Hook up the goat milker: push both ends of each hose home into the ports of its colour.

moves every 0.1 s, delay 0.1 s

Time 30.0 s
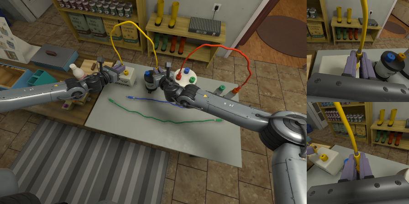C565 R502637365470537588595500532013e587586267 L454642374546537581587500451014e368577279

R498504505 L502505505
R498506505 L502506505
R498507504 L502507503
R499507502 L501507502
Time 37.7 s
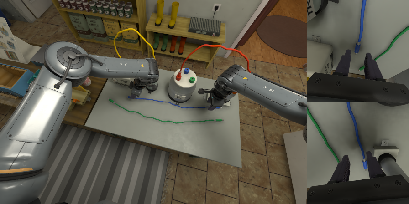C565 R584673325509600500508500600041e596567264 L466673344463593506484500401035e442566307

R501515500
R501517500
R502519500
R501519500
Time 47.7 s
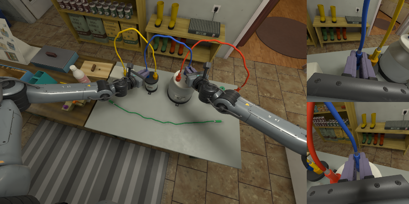C565 R545634365481536591598501520013e612586248 L489647371555536575581500441014e387585294

R501504498498500499500 L500503497498499501500
R500499499499500499500 L500499499499500500500
R500498499 L500498499e500494501
Re500495501
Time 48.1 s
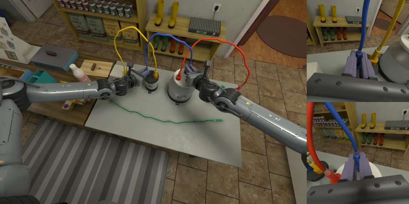C565 R545633366481536591598500520013e611586249 L489647371554537576581500442014e387584294

hold
hold
R500500500500500500500 L500500500500500500500
hold
hold
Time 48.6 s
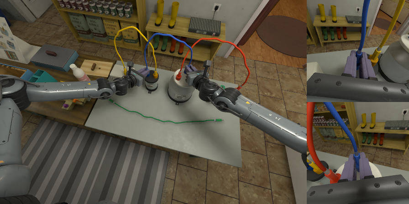C565 R545634366481536591598500520013e611585250 L489647371554537575581500442014e388583295

hold
hold
hold
hold
hold
R500500500500500500520 L500500500500500500521
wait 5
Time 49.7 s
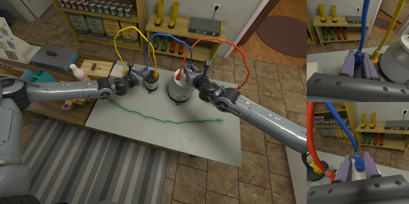C565 R545634366481536591598500520033e611585250 L489647371554537575581500442028e388583295

hold
R502498494 L498499497
R504495486 L494497491
R506494477499499499500 L490496486
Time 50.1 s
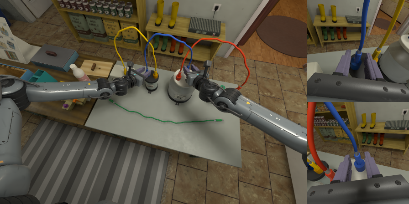C565 R546633364481536591598500520033e613585247 L488646370554537576581500442035e386583294

R507494469498498498500 L486497483499502502500
R509496467496496494500 L484499483499505506500
R509499468492492490500 L484501484498508511500
R508501470489489487500 L484503485497510515500
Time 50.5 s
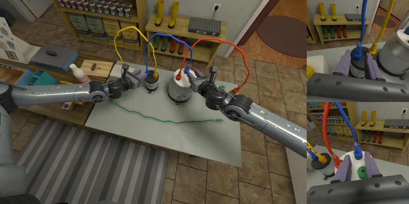C565 R549631350479542588597494525033e621580238 L482646363555542572578505438035e378579289

R510502470487487484500 L484504485497512517500
R511505469486486483500 L483505484496513518500
R513506468486486483500e504473495 L482506485496513519500
R515507468485487483500e501475497 L482507486497513519500
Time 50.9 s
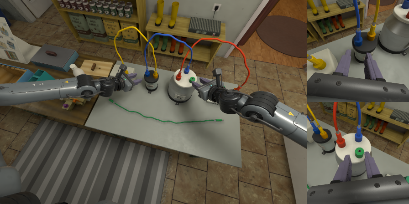C565 R554632337476563574586479546033e625569234 L474647356554560559562520424035e374572285

R517508469485487483500 L481507487497513519500e501483501
R517510469485486483500 L480508487496513519500
R517510471486486483500 L481508488496513519500
R519512472486487483500 L480510488496513519500
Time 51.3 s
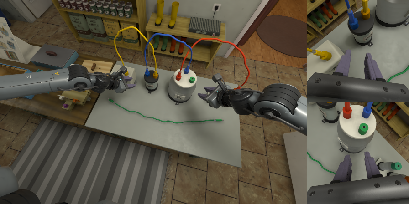C565 R561636323481582554568471567033e624562233 L466651350545577546537530412035e374566285

R520514472486487483500 L480509488496514519500
R520515474486486483500 L479509489496513519500
R521516476485486483500 L479509490497513519500e512496509
R522518478486487483500 L479510490497513520500e513498510
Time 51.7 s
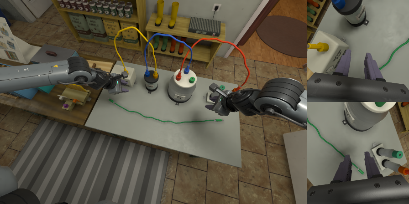C565 R569641312493593536547471583033e623558235 L458655345531589535513532406035e377562287

R523519480486487483500 L480511491496513519500e517494512
R523520483486487483500 L480511491496513519500e517497512
R522522486486487483500 L479511492497513519500e516501511
R521524489487487483500e475493527 L479512492497513519500e518501512
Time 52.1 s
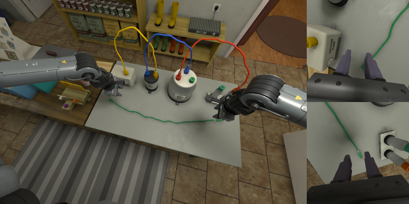C565 R579649303513598516522481596033e617556243 L448659341509596525484527405035e383561292

R521525493488487484500e472495529 L480513492496513519500e522499513
R519524499490490487500 L482513494496513519500
R515524502493494492500 L483513495497512517500
R512523506497497496500 L486513496498510515500
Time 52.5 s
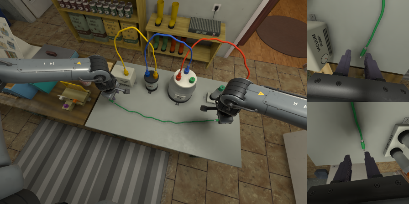C565 R589662300535594502500498600033e605557256 L438666337483596520456511411035e394561298

R509523509499499498500 L488514496498508513500
R507521511e496519506 L492514497498506509500
R504518511e497515504 L494514499499504505500
R503512507 L497510499
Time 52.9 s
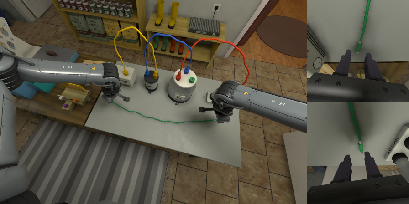C565 R593671304538593500499500600033e602564259 L434671336469593520445500416035e401563302

R501504503
hold
hold
R500501500 L499501500
